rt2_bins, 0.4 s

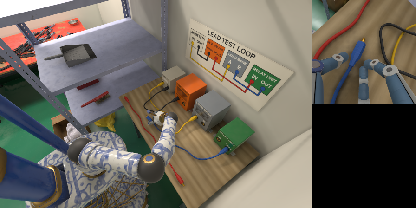R 483 105 843, -9 63 -77, 99 14 0, 23, tips 0 -42 147, 7 4 147, -7 4 147. Base. Camera 246 -379 1708, 29 54 -79, 85 -52 -5

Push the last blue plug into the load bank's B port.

0 123 143 112 128 128 128 250 128 133 128 127 128 128 129 128 128 128 128 128
